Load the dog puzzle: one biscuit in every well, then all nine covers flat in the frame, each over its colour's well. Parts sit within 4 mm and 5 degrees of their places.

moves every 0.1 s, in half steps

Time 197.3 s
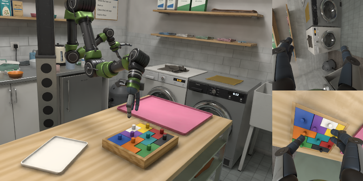C517 R503597495501600500523500597069t500456646i512543646m488543647e451569571 L486570751577544545462590478127t500575645i512426647m488426647e384577700

R454488517
R473500511
R487502505
hold
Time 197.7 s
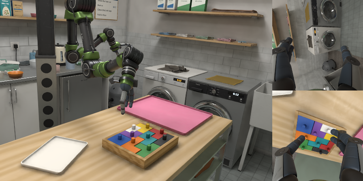C517 R498596497500600500523500597069t500456646i512543646m488543647e447571574 L486570751577544545462590478127t500575645i512426647m488426647e384577700

R494500501
hold
hold
hold
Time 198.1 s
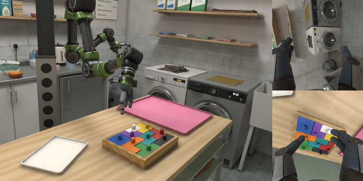C517 R498596497500600500523500597069t500456646i512543646m488543647e447571574 L486570751577544545462590478127t500575645i512426647m488426647e384577700

hold
hold
hold
hold
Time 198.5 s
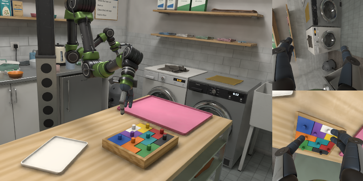C517 R498596497500600500523500597069t500456646i512543646m488543647e447571574 L486570751577544545462590478127t500575645i512426647m488426647e384577700

done
